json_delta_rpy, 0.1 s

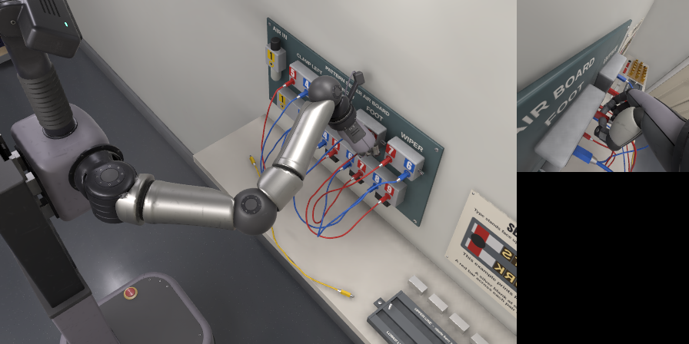R 602 -333 266, 41 20 -89, -1 -97 -23, 0, tips 11 34 89, 15 51 93, 5 38 53, -9 37 47. Base. Camera -102 -914 1269, 36 52 -77, 80 -60 -4

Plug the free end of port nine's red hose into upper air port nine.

{"arm": {"position": {"x": 0.0, "y": 0.5, "z": 0.4}, "rotation": {"roll": 1.2, "pitch": -0.1, "yaw": 0.0}}}
